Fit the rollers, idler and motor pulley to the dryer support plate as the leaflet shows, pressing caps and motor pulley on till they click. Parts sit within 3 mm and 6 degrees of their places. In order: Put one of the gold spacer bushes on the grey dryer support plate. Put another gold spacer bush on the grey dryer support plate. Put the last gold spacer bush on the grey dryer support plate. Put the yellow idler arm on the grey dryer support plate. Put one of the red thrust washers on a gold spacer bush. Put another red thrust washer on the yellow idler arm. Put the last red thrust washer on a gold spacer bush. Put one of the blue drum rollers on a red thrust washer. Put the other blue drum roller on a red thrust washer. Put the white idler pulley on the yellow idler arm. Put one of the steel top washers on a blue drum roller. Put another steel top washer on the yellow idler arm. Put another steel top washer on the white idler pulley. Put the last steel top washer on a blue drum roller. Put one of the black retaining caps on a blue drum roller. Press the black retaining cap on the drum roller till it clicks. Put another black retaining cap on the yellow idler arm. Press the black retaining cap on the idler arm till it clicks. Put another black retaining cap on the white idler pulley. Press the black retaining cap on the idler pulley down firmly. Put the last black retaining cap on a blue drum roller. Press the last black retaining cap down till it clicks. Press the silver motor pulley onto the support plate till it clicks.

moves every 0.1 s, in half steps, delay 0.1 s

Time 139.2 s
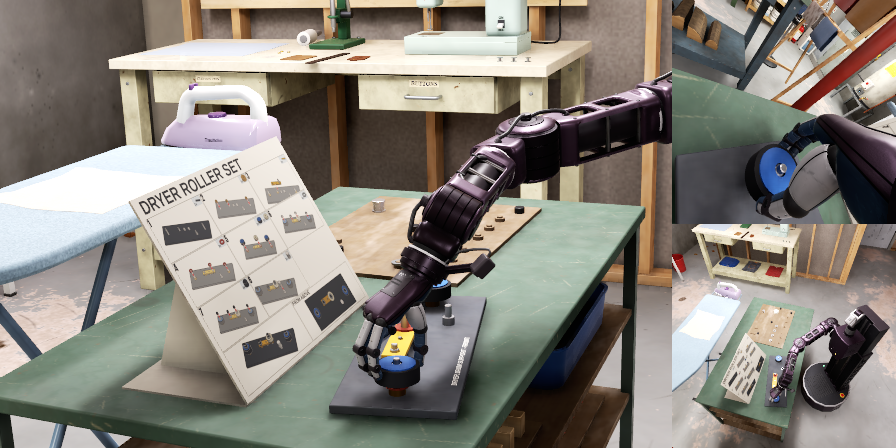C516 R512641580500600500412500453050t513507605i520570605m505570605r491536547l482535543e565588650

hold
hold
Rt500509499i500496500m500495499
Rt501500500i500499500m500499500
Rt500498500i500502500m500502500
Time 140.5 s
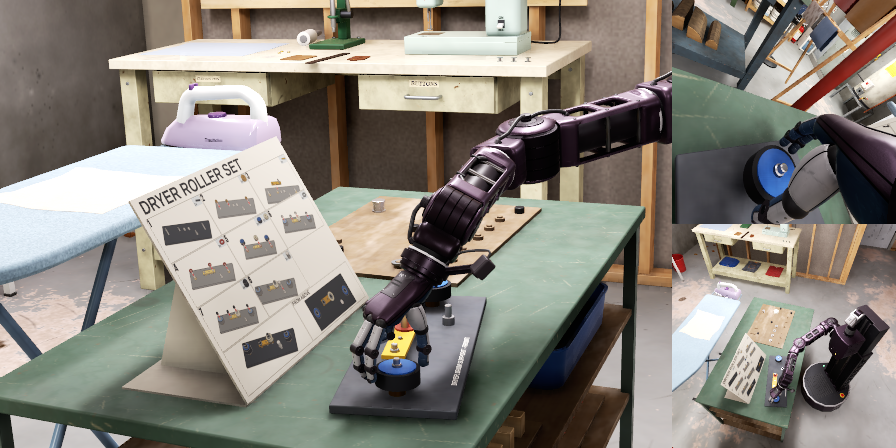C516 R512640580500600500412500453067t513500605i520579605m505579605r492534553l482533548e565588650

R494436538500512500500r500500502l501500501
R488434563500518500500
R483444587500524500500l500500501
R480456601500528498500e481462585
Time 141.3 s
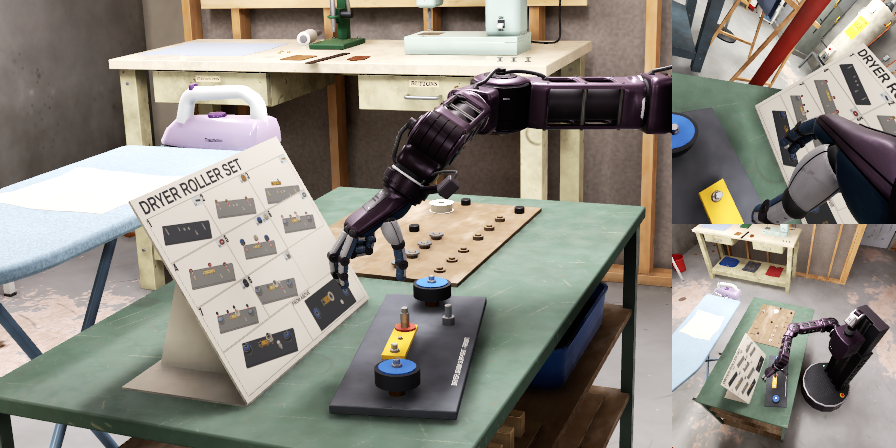C516 R505620612500600500402500482066t513500605i520579605m505579605r492534555l482533550e558575676

R486466609502530498500e512438569
R486466609502532498500e516448565
R486466609502532498500e521450561
R490468610500530500500e523450557
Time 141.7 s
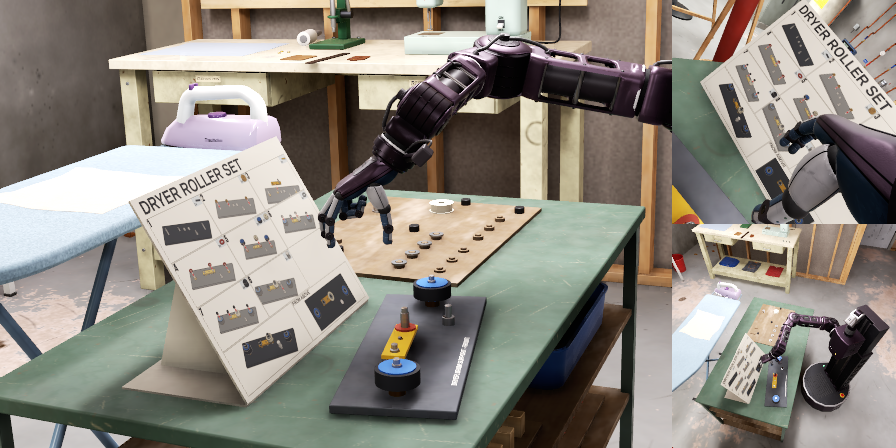C516 R502613635500600500400500505066t513500605i520579605m505579605r492534555l482533550e560564691

R492466608500530500500e525456556
R492464608502530500500e525470556
R494466608502530498500e525474552
R496468610502530500500e527474550
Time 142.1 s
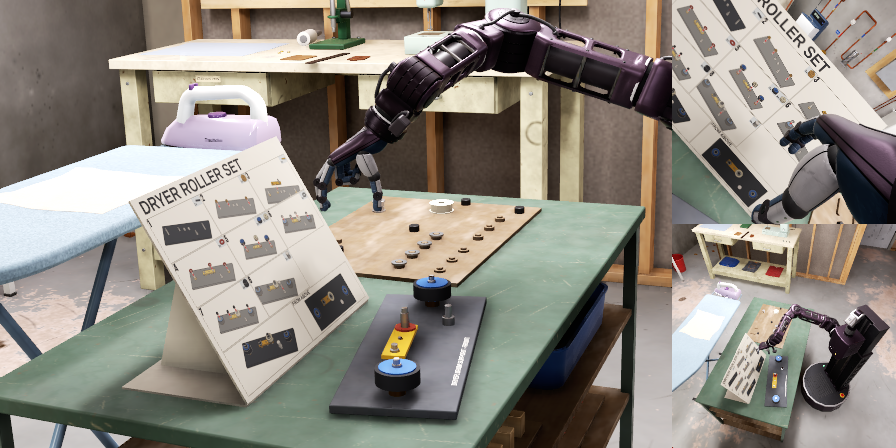C516 R500606658500600500403500526066t513500605i520579605m505579605r492534555l482533550e565555703

R498470610500530500500e527480548
R500478610500532500500
R500490610502532500500
R502504612502532500500
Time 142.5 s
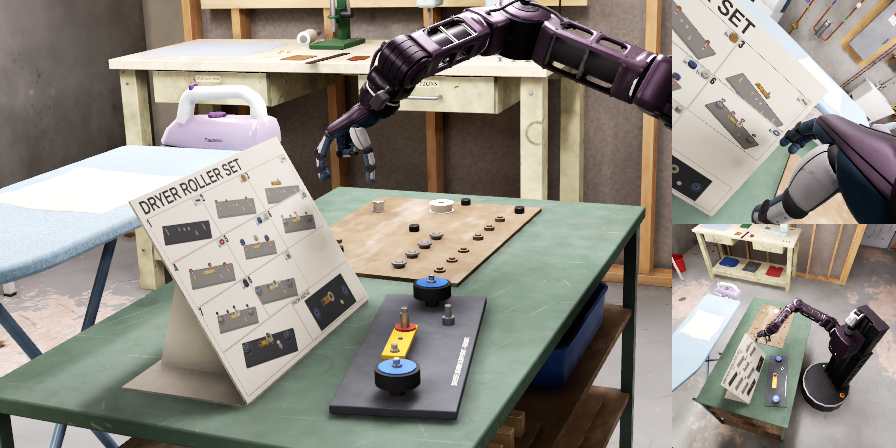C516 R499601682500600499412500547066t513500605i520579605m505579605r492534555l482533550e571551714

R506516613502530500500
R510524609500530500500e523516545
R512530609500530500500e522516541
R514528607502530500500
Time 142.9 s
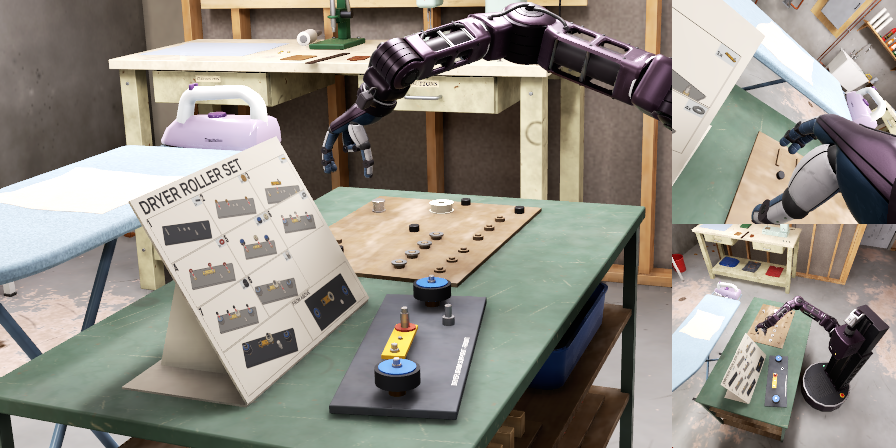C516 R500605706500600499425501566066t513500605i520579605m505579605r492534555l482533550e576555724

R516530607502530500500
R520530607502532500500
R522530607500530500500
R526528606500530500500
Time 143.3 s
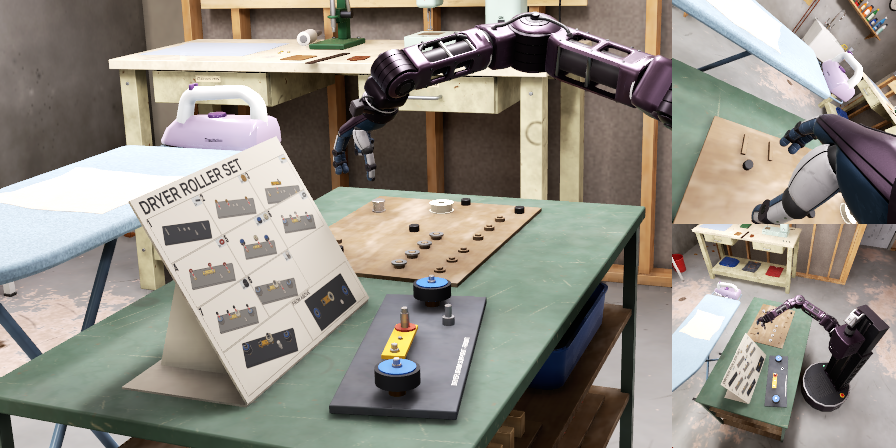C516 R503612729500600500441500581066t513500605i520579605m505579605r492534555l482533550e581560733

R530530606500530500500
R534530604502530500500
R536530602502530500500
R542528603502532500500
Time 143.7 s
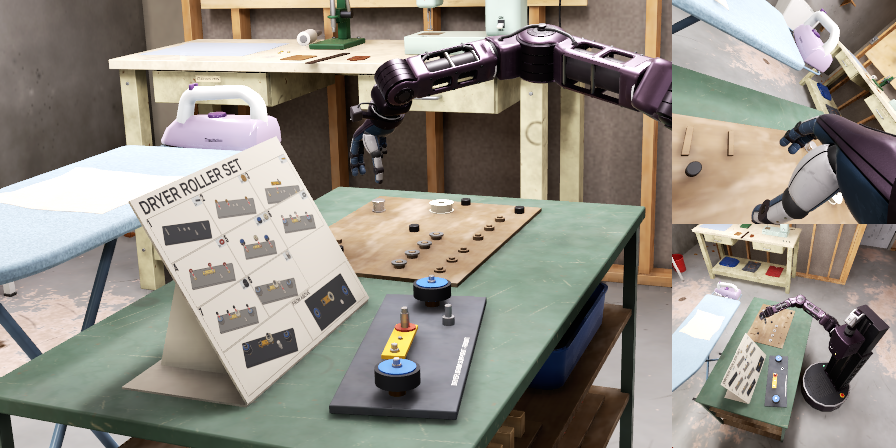C516 R509618751500600499460501592066t513500605i520579605m505579605r492534555l482533550e586566740

R546528599502530500500e521516521
R551530597500530500500
R553528595500530500500
R559530593502532500500
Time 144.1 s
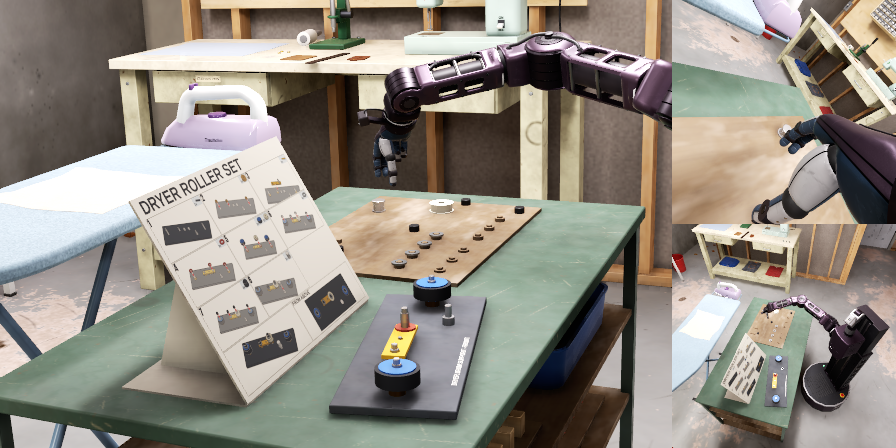C516 R519625772500600499481501598066t513500605i520579605m505579605r492534555l482533550e591570744

R565530590502530500500
R569530586502530500500
R573530582500530500500
R572532574500528500500
